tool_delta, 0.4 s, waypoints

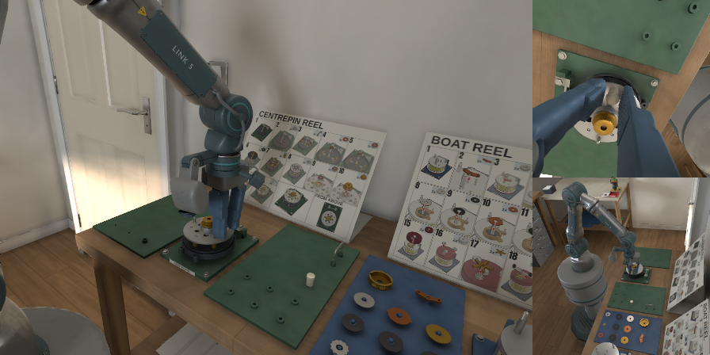R -71 353 568, -2 100 -2, -54 -2 -84, 22. Base. Camera 431, 3 37 93, 100 -7 0

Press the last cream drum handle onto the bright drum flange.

R518498473500500500503 B500500500
